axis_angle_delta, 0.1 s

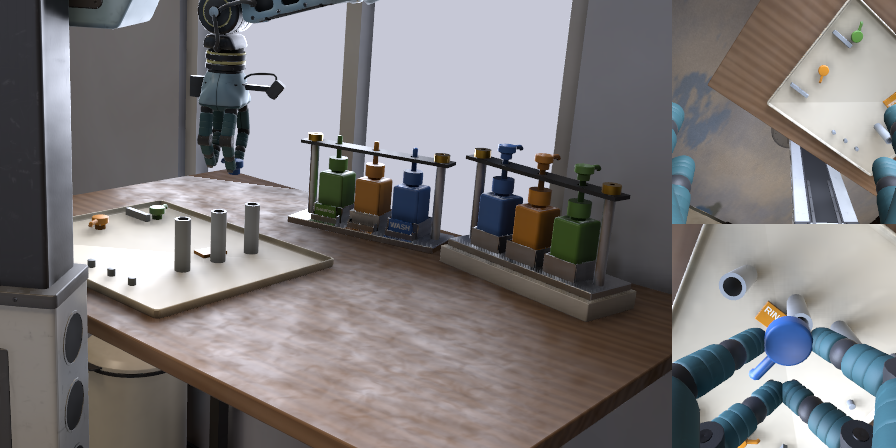R 320 -188 164, 0 0 -100, -99 10 0, 22, tips 19 -16 131, 19 22 131, -19 4 130, -19 -6 130. L 472 145 452, 0 0 -100, 0 -100 0, 112, tips 19 66 131, 19 -66 131, -19 -66 131, -19 66 131. Base. Camera -1075 -463 478, 96 7 -28, 9 -99 6

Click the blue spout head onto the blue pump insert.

right position: 4.1 -7.2 3.1; rotation: 0.00 0.00 1.00 27.0; gripper: 0.7; thumb: 0.0 1.0 -0.3; index: 0.0 -1.7 -0.6; middle: 0.0 -1.5 -0.8; ring: 0.0 1.4 -0.7
left position: 0.0 0.0 0.0; rotation: 0.57 0.82 0.08 0.1
base: 0.0 0.0 0.0
